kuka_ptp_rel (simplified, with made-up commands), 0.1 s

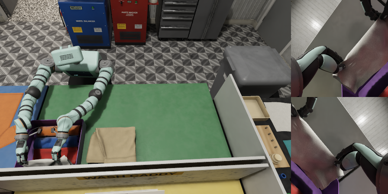R joints 118 29 -42 29 53 -46 29, 915 -108 955, 57 4 -82, 80 17 57, 0, tips 13 35 103, 18 47 104, 4 47 104. L joints 119 23 -42 31 38 -55 49, 902 65 954, 57 4 -82, -82 7 -57, 1, tips 14 -34 103, 18 -47 104, 4 -49 105. Torso joints 42. Base. Camera 1174 492 1953, -58 4 -81, 0 100 5

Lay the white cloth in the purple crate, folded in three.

R: PTP_REL {A1 -1.49, A2 0.58, A3 -0.58, A4 2.18, A5 -1.87, A6 0.94, A7 1.97}
L: PTP_REL {A1 -0.40, A2 -0.33, A3 -0.19, A4 -0.54, A5 -0.62, A6 0.92, A7 0.12}
L: GRIP(0.0)
